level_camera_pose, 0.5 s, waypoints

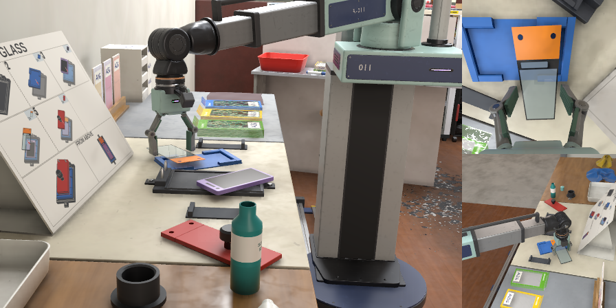R -120 366 1212, 3 100 -7, -87 -1 -49, 76. Camera 381, 1 29 96, 100 -2 0
R470591553503600493413499451076

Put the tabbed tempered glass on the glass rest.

R470592553503600493413499451058
